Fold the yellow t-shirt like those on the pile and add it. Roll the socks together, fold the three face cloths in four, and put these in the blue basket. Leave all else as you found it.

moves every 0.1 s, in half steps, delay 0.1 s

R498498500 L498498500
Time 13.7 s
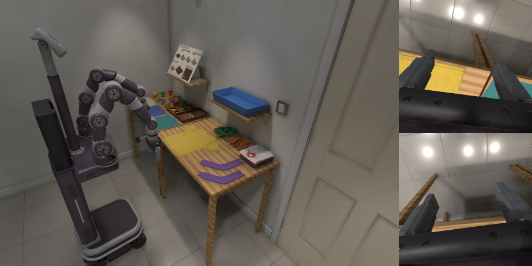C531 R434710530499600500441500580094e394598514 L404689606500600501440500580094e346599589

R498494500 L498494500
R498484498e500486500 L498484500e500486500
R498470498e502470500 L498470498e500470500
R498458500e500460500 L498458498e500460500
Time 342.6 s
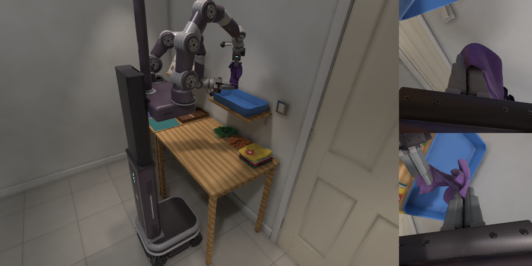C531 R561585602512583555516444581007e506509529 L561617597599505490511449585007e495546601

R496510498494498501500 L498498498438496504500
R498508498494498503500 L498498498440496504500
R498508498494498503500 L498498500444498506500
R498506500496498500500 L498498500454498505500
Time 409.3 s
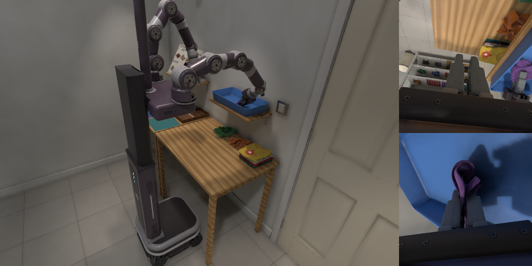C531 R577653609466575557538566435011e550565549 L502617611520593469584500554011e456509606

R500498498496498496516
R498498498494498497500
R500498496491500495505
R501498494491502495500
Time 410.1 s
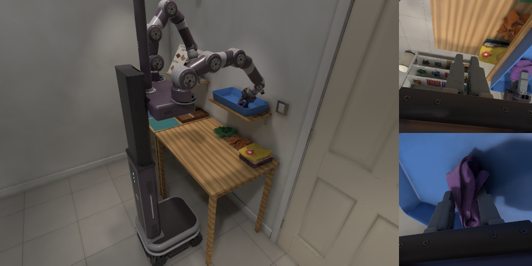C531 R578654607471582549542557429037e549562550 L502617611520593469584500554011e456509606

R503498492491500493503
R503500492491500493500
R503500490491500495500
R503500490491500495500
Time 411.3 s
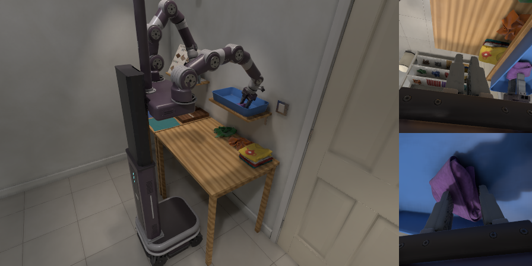C531 R581654601482593531548536420043e546557552 L502617611520593469584500554011e456509606

R501494494496500498500
hold
hold
hold
R501490490500500498503
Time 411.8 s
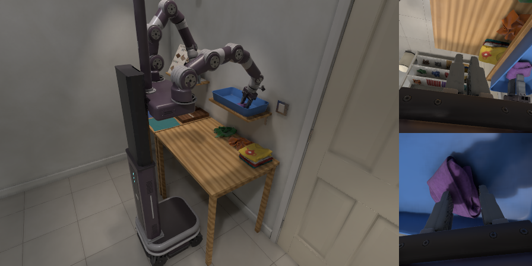C531 R582653600483594528548533419043e546557553 L502617611520593469584500554011e456509606

R502480482
R498462484
R495444490
R491436495502498502500
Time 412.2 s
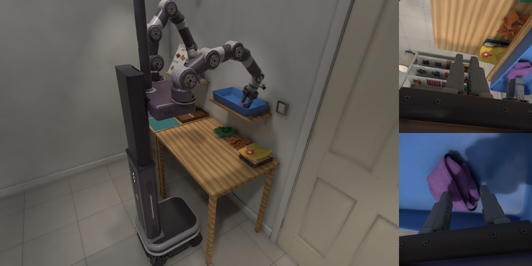C531 R582649598484595528548532419046e545552551 L502617611520593468584500554011e456509606

R488434499504498504495
R484434502
R480436500502500502500
R476438500502500502497
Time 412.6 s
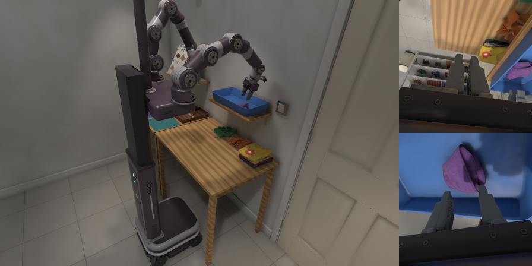C531 R580635598483594530548535420041e542542548 L502617611520593468584500554011e456509606

R474442503502500502500
R478454504502500502500
R484470502
R492484499
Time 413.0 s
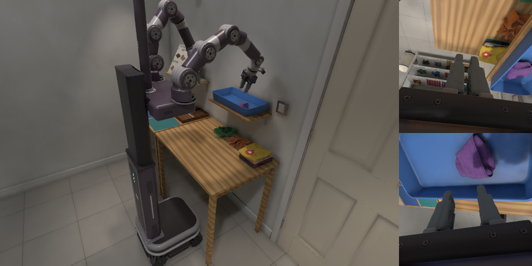C531 R576623598482593532548536420038e537534546 L502617611520593469584500554011e456509606

R496494498
hold
hold
hold
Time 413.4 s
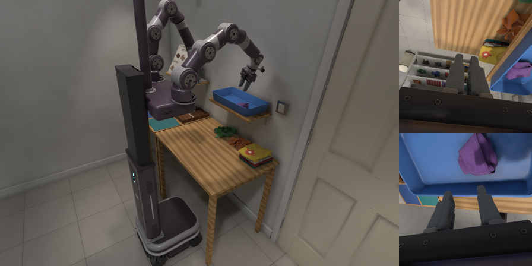C531 R575621598482593532548537420038e536532546 L502617611520593469584500554011e456509606

R498496502502500502500
R497494508506502501500
R498488518512504499500
R499482530520508498500
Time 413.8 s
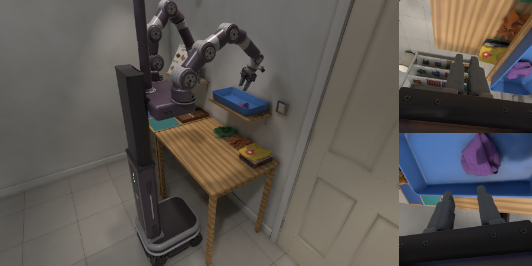C531 R575621600482592535547539421038e536533546 L502617611520593469584500554011e456509606

R500476538524510498500
R504468542528514495500
R511460545531520493500
R518456542533526491500
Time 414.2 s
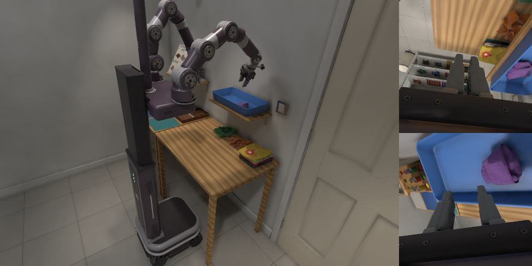C531 R576615609488584553541552425038e535530545 L502617611520593469584500554011e456509606

R530452535533530489500
R539452524531536487500e487474489 Le502502502
R547454507525544487500e483474490
R551462485519550490500e479476488
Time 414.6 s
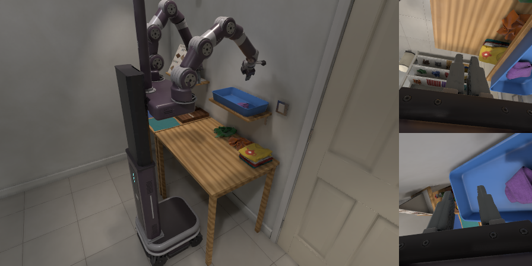C531 R583606616510570571528566430038e531526543 L502617611520593468584500554011e456509606

R551474463511554491500e477476486
R546486441502558496500e475474486
R532502420494558503500e475476486
R513516404487558509500e474474484
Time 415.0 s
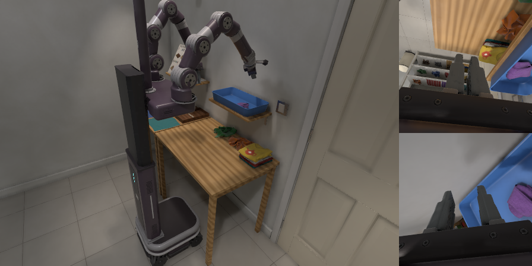C531 R594601607541565564502569428038e526520540 L502617611520593468584500554011e456509605

R489530393482556518500e472476485
R463542389479550526500e474478484 Le500504500
R439548392477546532500e473480487
R416548402478540538500e473482487
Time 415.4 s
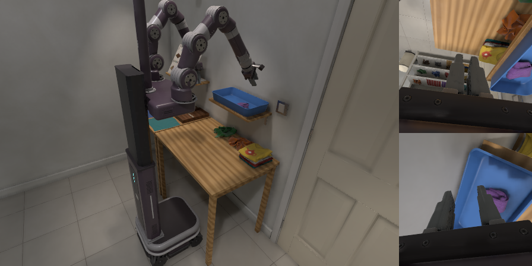C531 R590608584551578536464557426038e521515536 L502617611520593468584500554011e456509605

R389550413481536548500
R380540430487530550500
R380530448491522549500
R382520464497518549500
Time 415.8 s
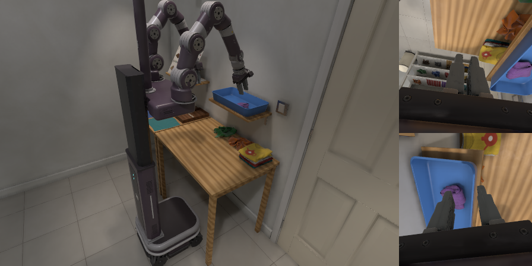C531 R568617567528594516432532434038e515510532 L502617611520593469584500554011e456509605

R389512477500516544500
R398504488504512540500
R413498495506510536500
R430496499507508529500
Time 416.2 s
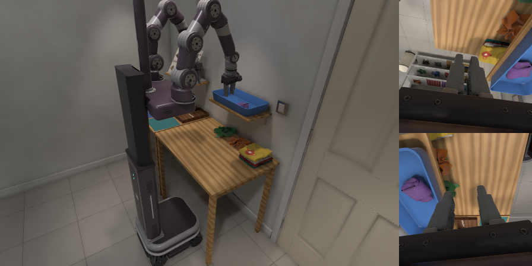C531 R545620563501599516418510443038e511508530 L502617611520593469584500554011e456509605

R448494501506504521500
R462494502506502516500
R480496502
hold
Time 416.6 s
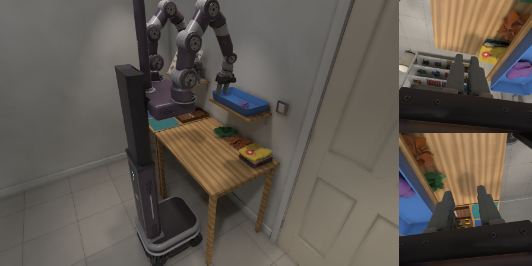C531 R535619564488597520416501446038e509507528 L502617611520593469584500554011e456509605

R498498498
R498498498
hold
B498501500
B491505500
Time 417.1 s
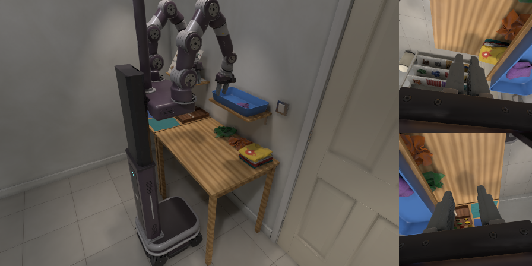C531 R535619564487597520416500446038e509507528 L502617611520593469584500554011e456509605

B478511500
B465518501
B456523501
B451526501
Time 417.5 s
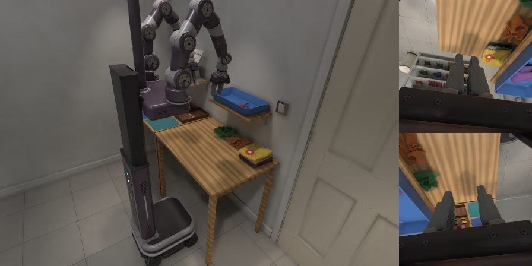C531 R524619563487597521416500446038e498506527 L491618610520593469584500554011e445509604

B450526501
B453524501
B460520501
B472514501
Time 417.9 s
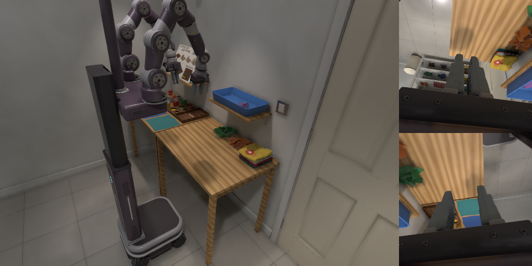C531 R497618561487597520416501446038e475507525 L464617608521593469584500555011e422509602

B485508501
B496505500
B500508500
B501515500
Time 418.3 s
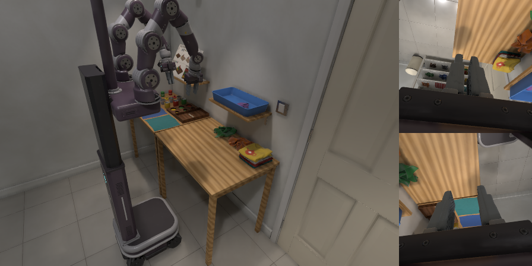C531 R491619561487597521416501446038e467507525 L458617608521593469584500555011e413509602

B501524500
B500532500
B499539500
B499545501
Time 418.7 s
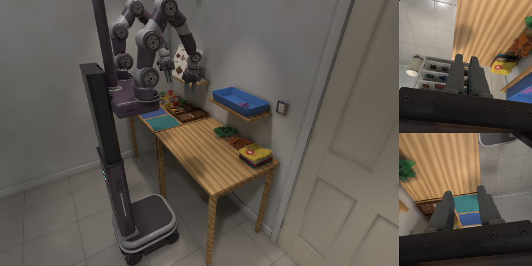C531 R486619571487597520416500445038e461507533 L453617618520593469584500555011e407509610

B500552501
B500556500
B500560500
B500563501
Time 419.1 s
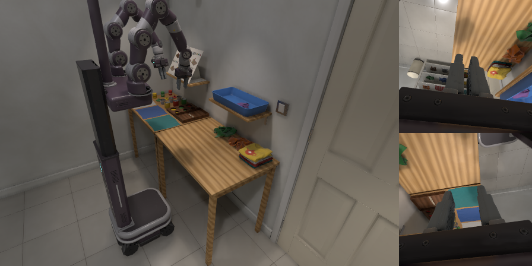C531 R473619590487597520416500445038e449507552 L440617637520593469584500555011e395509629

B500567501
B499568500
B499568500
B499567501
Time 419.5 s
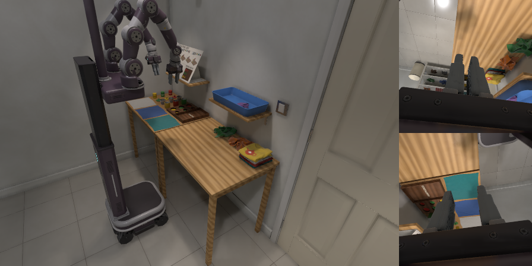C531 R457619615487597520416500445038e434507576 L424617662520593469584500555011e380509653

B500566501
B500563500
B500559500
B500555501
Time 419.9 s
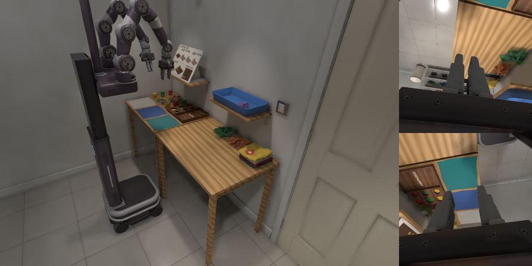C531 R442619640487597520416500445038e418507600 L408617686521593469584500555011e364509677

B499550501
B499544500
B500538500
B500530500
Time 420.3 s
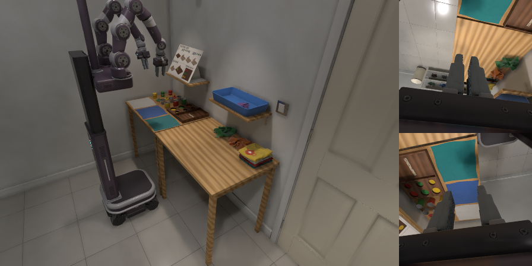C531 R430619657487597520417500445038e406507619 L396617704521593469583500555011e351509695

B500523500
B500515500
B500507500
hold
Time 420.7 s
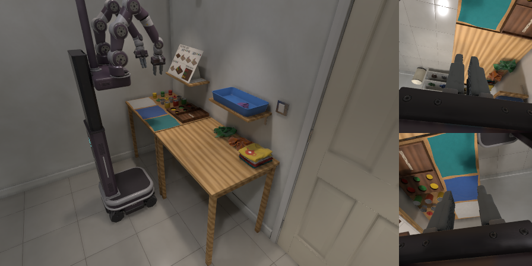C531 R425619665487597520417500445038e400507628 L391617712521593469583500555011e346509704

hold
hold
hold
hold
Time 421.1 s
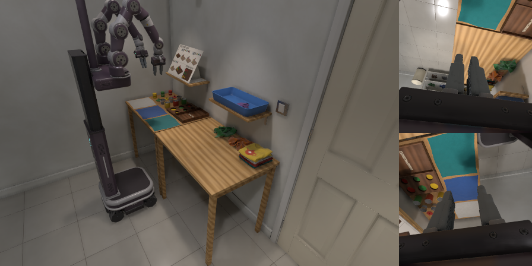C531 R425619664487597520417500445038e400507628 L392617711520593469583500555011e346509705

hold
R498502498 L498502498
R498508498e500510500 L498508498e500510500
R500516498e498520500 L500516498e498520500
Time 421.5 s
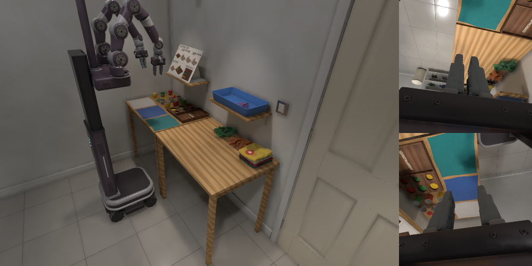C531 R425619665487597520417500445038e400507628 L392618711521593469583500555011e346509705

R498524498e498528498 L500524498e498528498
R498532498e500534498 L498530498e500532498
R498538498e500540500 L496538498e500538500
R498546498e504544502 L498546498e502544502
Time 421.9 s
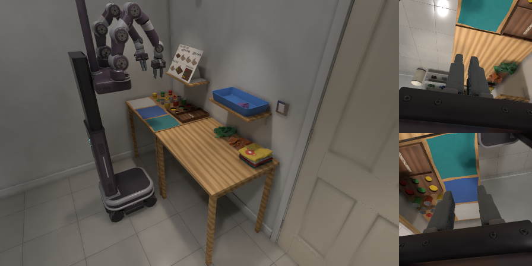C531 R425626664487597520417500445038e400513628 L392624711520593469583500555011e346515705

R498552498e507546505 L498552498e507548505
R498546498e504544504 L500546500e504544504
R498538498e500540500 L498540500e500540500
R498536498e500540500 L498538498e498540498
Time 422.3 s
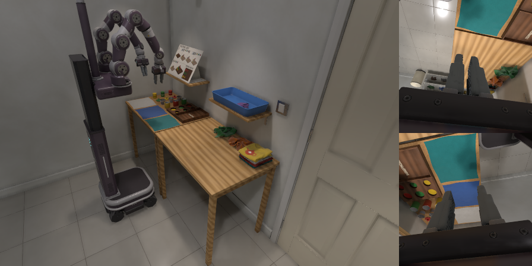C531 R425636664487597520417500445038e401522629 L392635711521593469583500555011e347525706

R498538498e500542500 L498538498e500540498
R498542498e500542500 L498540498e500542500
R498542500e500542500 L498542498e500542500
R498542500e500542500 L498542498e500542500
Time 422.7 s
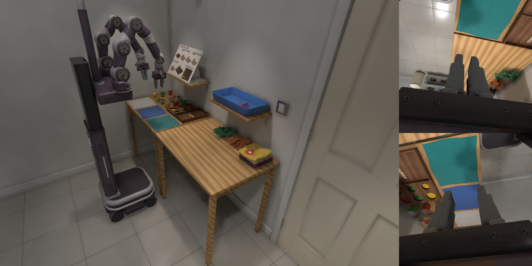C531 R425645664487597520417500445038e401531629 L392644711521593469583500555011e347534705

R498540498e498542498 L498540498e498542500
R498540498e500542498 L498540498e498542500
R498538498e500542500 L498538498e498542498
R498540498e500542500 L498540498e500542500
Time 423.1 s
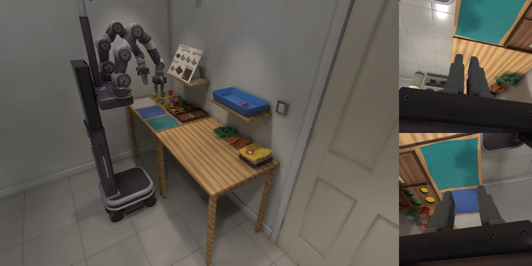C531 R425655664487597520417500445038e401541629 L392654711521593469583500555011e347543705

R498540498e500542500 L498540498e500542500
R500542498e500542500 L498542500e500542500
R498542498e500544500 L498542500e500542502
R498540498e498542500 L498540498e500542500
